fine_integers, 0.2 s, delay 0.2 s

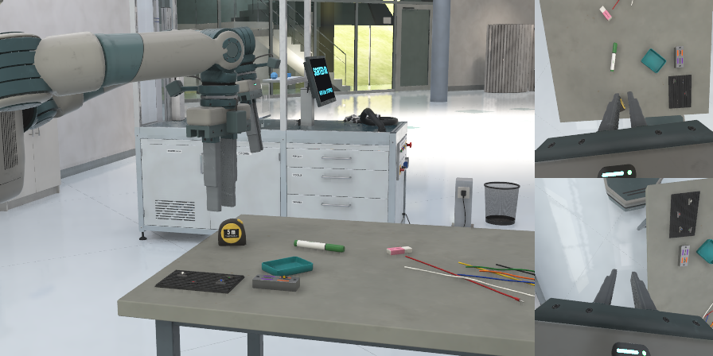R 676 -197 245, 0 -1 -100, 32 95 0, 33. L 617 353 265, 17 0 -99, -2 -100 0, 18. Camera 1003 -1375 507, -20 96 -18, 98 20 -1
67645,-19724,24515,5093,30975,-84,3323,61661,35287,26520,31304,-262,2604,1849

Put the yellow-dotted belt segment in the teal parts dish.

64374,-18353,21951,10113,29727,-40,3323,65184,27411,21980,30835,-519,5344,1849
